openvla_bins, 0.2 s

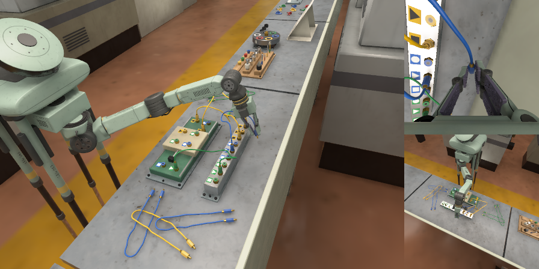R 224 -18 1162, 46 76 46, 87 -27 -41, 14. Base. Camera 893, -9 -77 -63

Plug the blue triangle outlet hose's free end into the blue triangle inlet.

116 97 112 146 145 128 0 128 128 128
